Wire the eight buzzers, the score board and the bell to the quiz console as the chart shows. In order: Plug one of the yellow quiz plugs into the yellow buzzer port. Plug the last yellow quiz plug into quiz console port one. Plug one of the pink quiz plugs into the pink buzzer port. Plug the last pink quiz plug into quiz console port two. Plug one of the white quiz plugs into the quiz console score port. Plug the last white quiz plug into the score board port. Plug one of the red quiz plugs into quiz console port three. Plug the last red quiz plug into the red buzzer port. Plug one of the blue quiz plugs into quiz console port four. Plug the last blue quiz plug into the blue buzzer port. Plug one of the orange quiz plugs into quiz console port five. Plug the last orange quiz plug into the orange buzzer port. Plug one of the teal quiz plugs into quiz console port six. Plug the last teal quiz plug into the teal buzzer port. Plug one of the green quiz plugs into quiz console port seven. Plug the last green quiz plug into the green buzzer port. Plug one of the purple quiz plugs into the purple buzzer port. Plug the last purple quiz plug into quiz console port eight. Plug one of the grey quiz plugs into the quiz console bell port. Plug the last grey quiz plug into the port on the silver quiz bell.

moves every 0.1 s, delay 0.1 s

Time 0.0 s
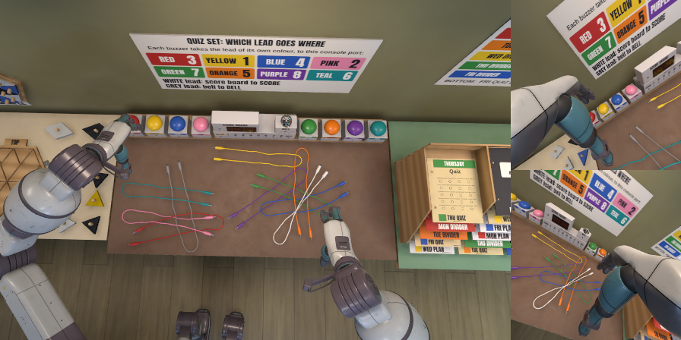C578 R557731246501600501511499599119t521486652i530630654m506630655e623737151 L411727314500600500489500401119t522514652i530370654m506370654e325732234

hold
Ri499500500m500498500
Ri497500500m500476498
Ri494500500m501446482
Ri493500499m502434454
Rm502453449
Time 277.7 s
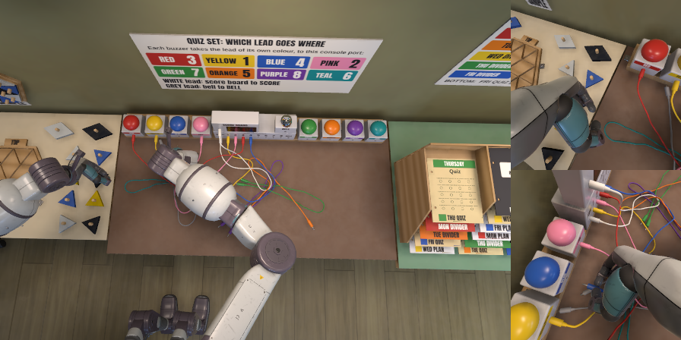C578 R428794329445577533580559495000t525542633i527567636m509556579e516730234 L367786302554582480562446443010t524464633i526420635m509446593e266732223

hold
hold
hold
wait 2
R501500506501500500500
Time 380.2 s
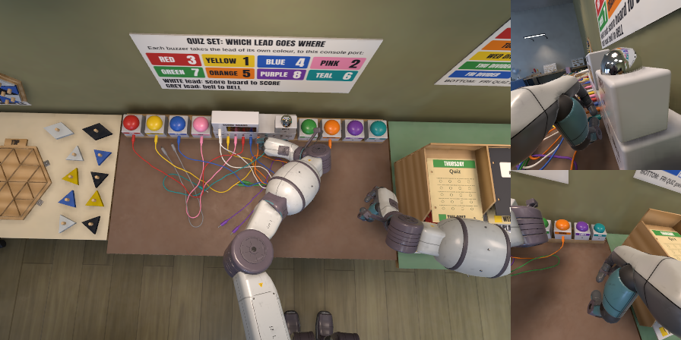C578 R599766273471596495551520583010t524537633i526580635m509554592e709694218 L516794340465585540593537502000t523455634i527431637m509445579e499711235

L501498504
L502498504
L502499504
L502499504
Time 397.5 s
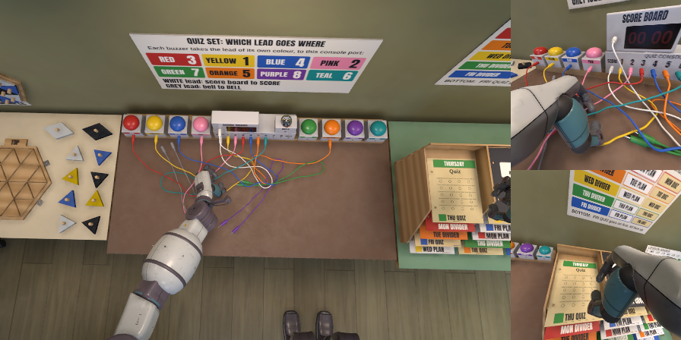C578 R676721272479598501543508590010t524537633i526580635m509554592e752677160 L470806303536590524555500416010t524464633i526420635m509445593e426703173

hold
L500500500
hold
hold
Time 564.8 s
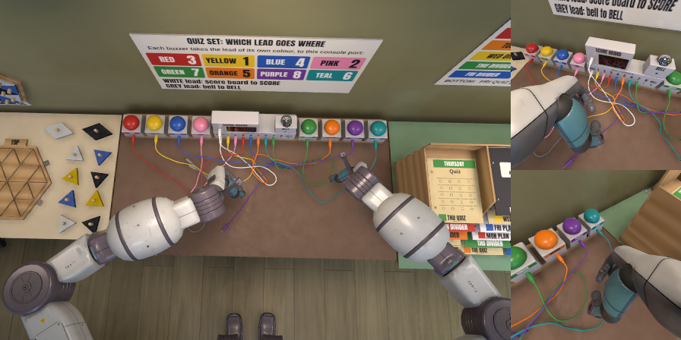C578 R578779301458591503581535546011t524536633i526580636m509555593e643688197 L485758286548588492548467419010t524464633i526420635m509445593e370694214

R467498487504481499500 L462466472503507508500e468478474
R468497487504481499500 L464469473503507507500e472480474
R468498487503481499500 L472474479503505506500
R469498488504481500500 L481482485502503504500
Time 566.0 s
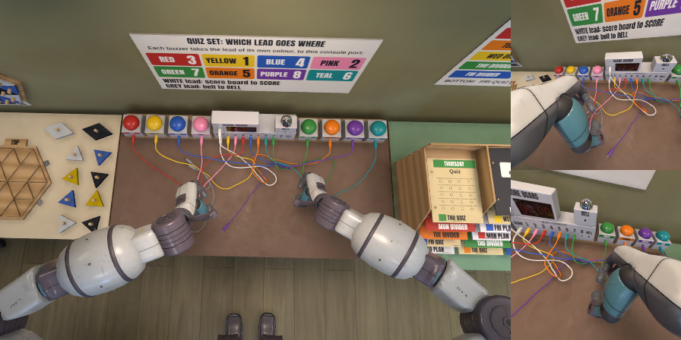C578 R539778285464593488521520596011t524536633i526580636m509555593e642690198 L468743274536593494542477412010t524464633i526420635m509445593e356685201

R469505488503481502500e495504506
R469505488503481502500e494503507
R469505488504481503500e493503507
R470505488504481503500e493503507
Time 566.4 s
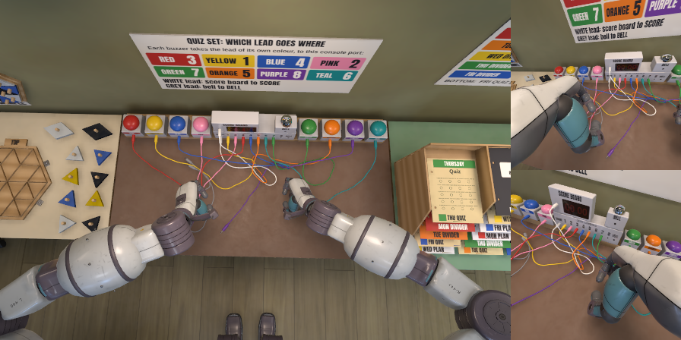C578 R527780279466593483494516599011t524536633i526580636m509555593e639691201 L468743274536593494542477412010t524464633i526420635m509445593e356685201

R470506487503481504500e491503509
R470507487502481504500e489503511 L500501500
R470507489502481504500e488502512
R470507489503481504500e486501513
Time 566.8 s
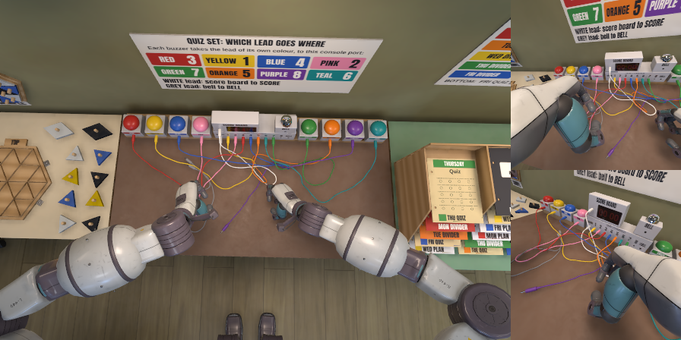C578 R516782274467592479470511595011t524536633i526580636m509555593e635692206 L468743274536593494542477412010t524464633i526420635m509445593e356685201

R469507488502481504500
R470507488502481504500
R470508488502481504500
R470508488501481505500
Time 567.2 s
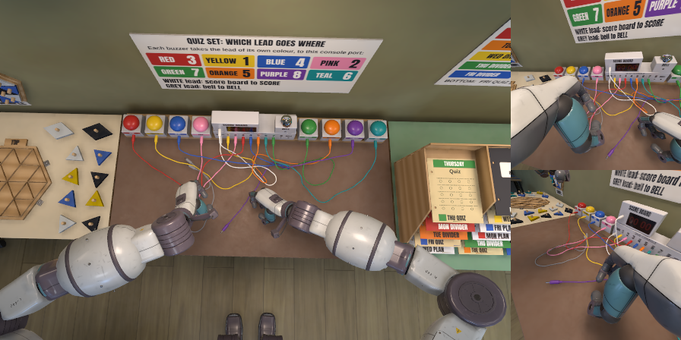C578 R502786268470591473443505582011t524536633i526580636m509555593e628693212 L468743274536593494542477412010t524464633i526420635m509445593e356685201

R470510488501481505500
R470512488501482504500
R475515489500486503500e483523509
R482514493500491503500e486519506
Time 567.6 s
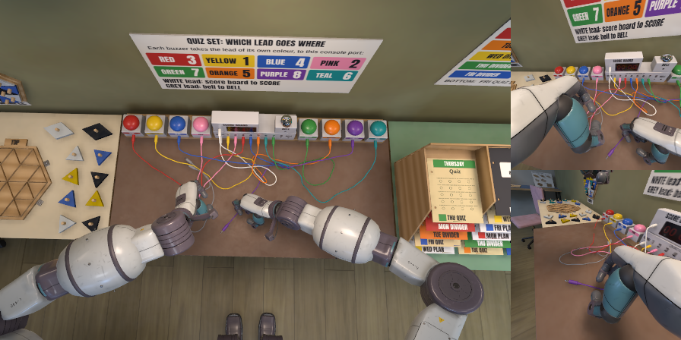C578 R492790264472590468426501567011t524536633i526580636m509555593e620701216 L468743274536593494542477412010t524464633i526420635m509445593e356685201

R490510495500495502500
hold
hold
hold
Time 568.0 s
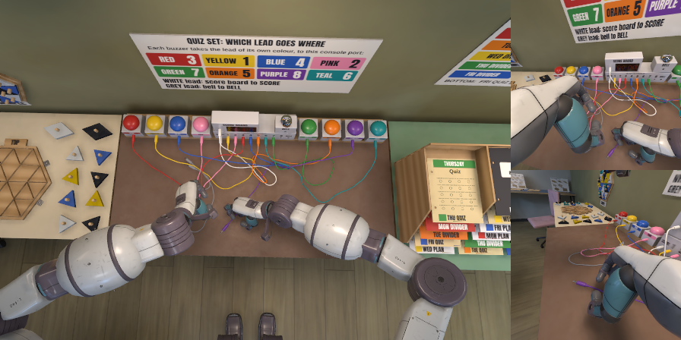C578 R488793262472590466422500562011t524536633i526580636m509555593e618704217 L468743274536593494542477412010t524464633i526420635m509445593e356685201

hold
R492507500
R485513499
R478519498
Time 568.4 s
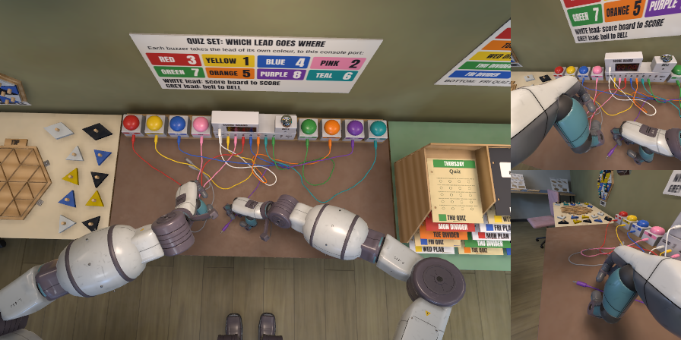C578 R485795262472590465422500562011t524536633i526580636m509555593e616706218 L468743274536593494542478412010t524464633i526420635m509445593e356685201

R478519499500501499500
R482520498
R490518499e488506506
R496516498e493505503
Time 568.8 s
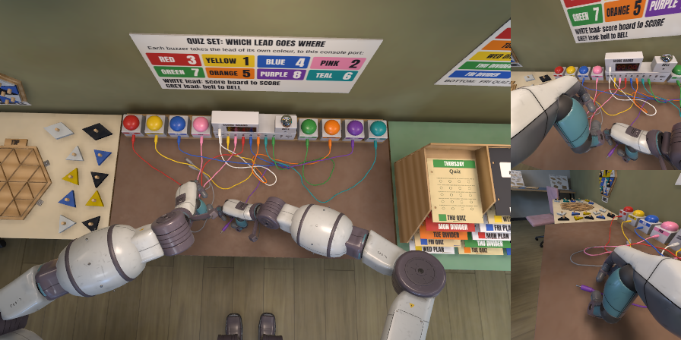C578 R478804261473590465422501563011t524536633i526580636m509555593e609710221 L468743274536593494542477412010t524464633i526420635m509445593e356685201

R496511496
R495506494
R493504492
R494504492
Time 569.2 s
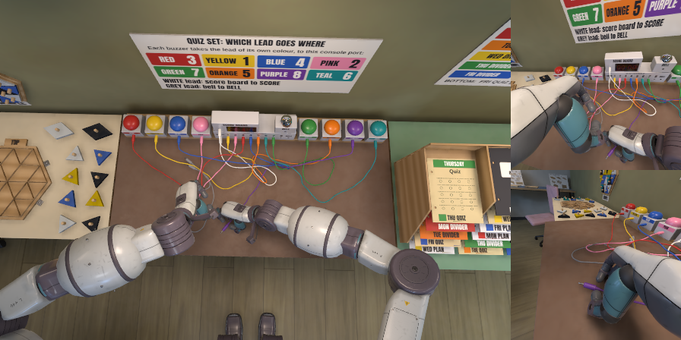C578 R477806259473590466422500563010t524537633i526580635m509555593e607710222 L468743274536593494542478412010t524464633i526420635m509445593e356685201

R495506493
R497506495
R499506497500500500500
Rt500499502
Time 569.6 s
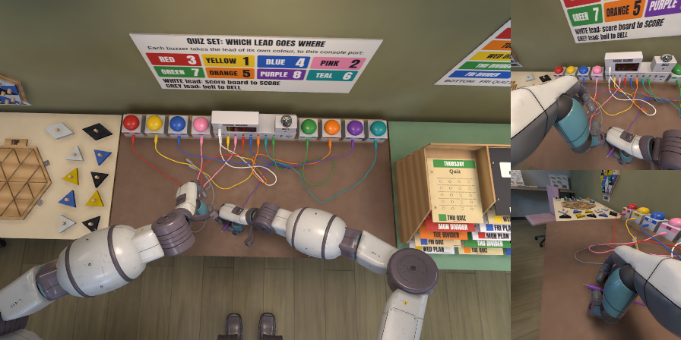C578 R475806258472590466422500563009t524537632i526579635m509555593e606710222 L468743273536593494542477412010t524464633i526420635m509445593e356685201

R500506498
hold
R499505498t500501502i500498501
R499504498t500503501i500496501
hold
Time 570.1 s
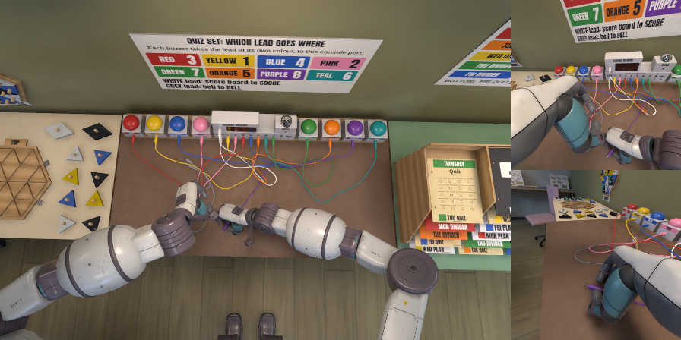C578 R475806258473590466422500563006t524539633i526577635m509555593e606710222 L468743273536593494542477412010t524464633i526420635m509445593e356685201

R500504499t500503500i501495500
Ri501495500
hold
Rt499503501i500496501
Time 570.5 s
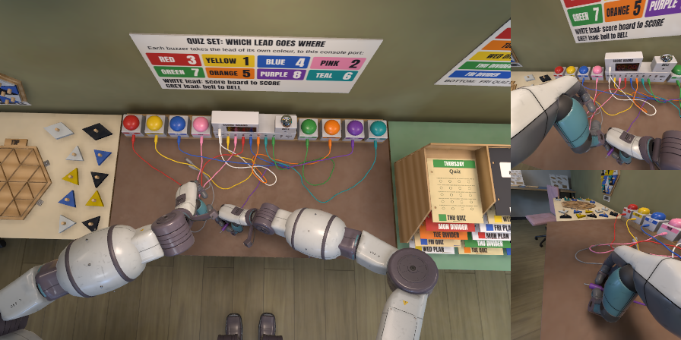C578 R475806258473590466422500563002t525541632i527572635m509555593e606710222 L468743273536593494542478412010t524464633i526420635m509445593e356685201

Ri500496501
Rt499500501i500498500
Rt500501499i501498498m500500499
Rt500505498i501495497m500499496
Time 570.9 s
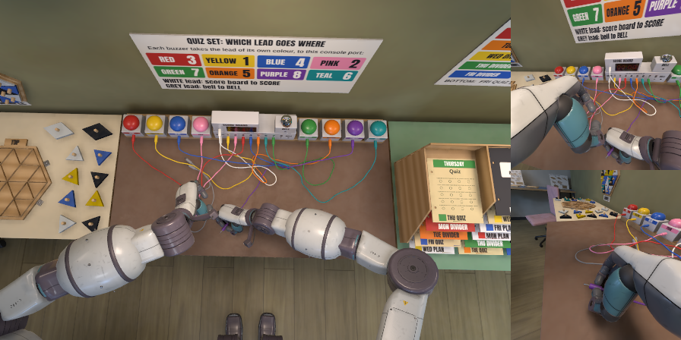C578 R475806258473590466422500563000t525542632i528569635m509555592e606710222 L468743273536593494542477412010t524464633i526420635m509445593e356685201

Rt500508496i501492495
Rt501512495i502489494m500500496
Rt501513495i502489494m500500496
Rt501514495i502488494m500500496
